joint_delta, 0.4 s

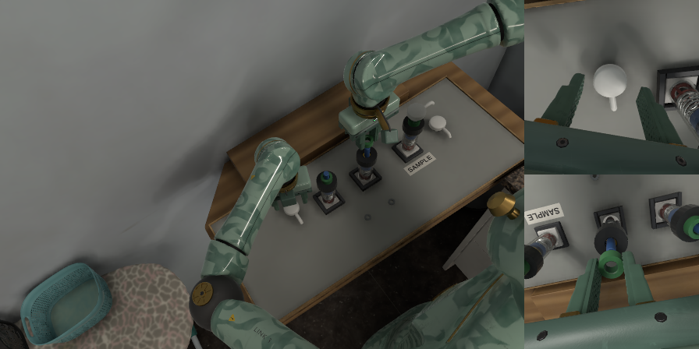R joints 113 18 -111 92 134 -89 95, 474 -61 199, 0 0 -100, 0 100 0, 25. L joints 75 28 -80 87 107 -109 -108, 503 137 71, 0 0 -100, -35 -94 0, 58. Torso joints 378. Base. Camera 113 248 978, 48 -9 -87, -50 -84 -19

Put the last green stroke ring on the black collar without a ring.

R482505495515467524504497 L483500501492478515486500 B500500500
